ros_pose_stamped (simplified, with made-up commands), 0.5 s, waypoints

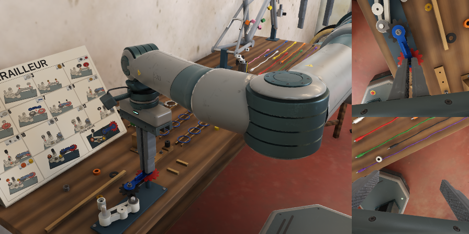R 326 -500 1009, 0 0 -100, -56 -83 0, 128. L 424 568 849, 0 0 -100, 98 -21 0, 6. Base. Camera 3 1075 1323, 49 -74 -46, -83 -56 0
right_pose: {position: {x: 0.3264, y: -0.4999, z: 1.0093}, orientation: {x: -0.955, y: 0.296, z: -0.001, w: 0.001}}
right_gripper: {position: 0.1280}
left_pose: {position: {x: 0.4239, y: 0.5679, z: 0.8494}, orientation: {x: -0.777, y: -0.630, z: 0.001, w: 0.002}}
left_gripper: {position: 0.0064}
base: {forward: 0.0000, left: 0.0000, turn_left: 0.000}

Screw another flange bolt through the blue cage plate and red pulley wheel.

right_pose: {position: {x: 0.3263, y: -0.5000, z: 1.0092}, orientation: {x: -0.957, y: 0.290, z: 0.002, w: -0.002}}
left_pose: {position: {x: 0.4241, y: 0.5679, z: 0.8493}, orientation: {x: -0.998, y: -0.064, z: 0.000, w: 0.002}}
left_gripper: {position: 0.0000}
base: {forward: 0.0000, left: 0.0002, turn_left: 0.000}
